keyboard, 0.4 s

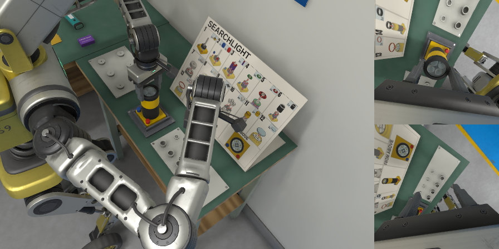R 73 677 405, 0 100 0, -15 0 -99, 80. L -75 717 609, 0 100 0, -70 0 -72, 59. Base. Camera 860, 5 83 56, 100 -6 0

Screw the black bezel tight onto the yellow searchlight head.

L> q14 z15
